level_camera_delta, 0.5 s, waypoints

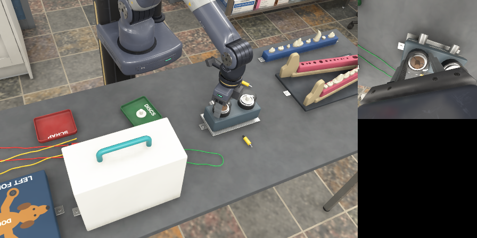R 205 817 709, 0 100 0, 53 0 85, 57. Camera 1756, 6 78 62, 100 -8 0

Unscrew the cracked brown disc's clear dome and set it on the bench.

R500501501501372500490
